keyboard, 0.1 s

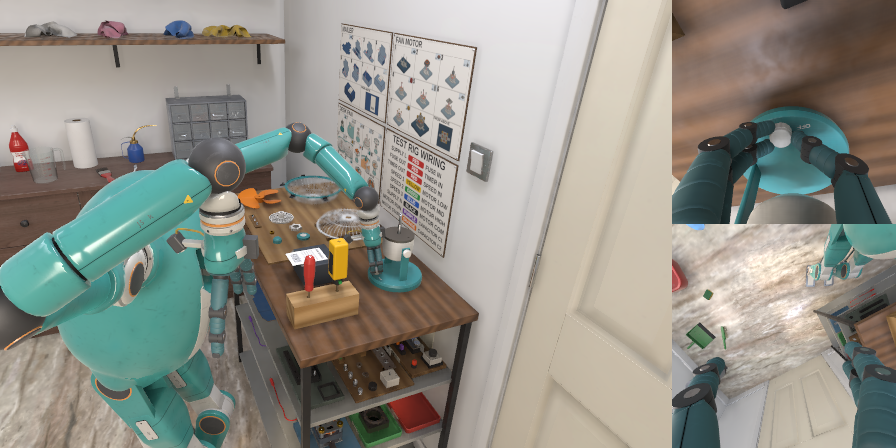R -142 442 577, 2 100 0, 8 0 100, 126, tips 0 -75 146, 12 74 147, -12 74 147. L 150 772 1263, 18 98 -1, -5 2 100, 16, tips 0 16 146, 12 -18 146, -12 -18 146. Base. Camera 821, 1 44 90, 100 -3 0

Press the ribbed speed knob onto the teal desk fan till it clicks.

L> d1 s1 x15 middle 0 1 0
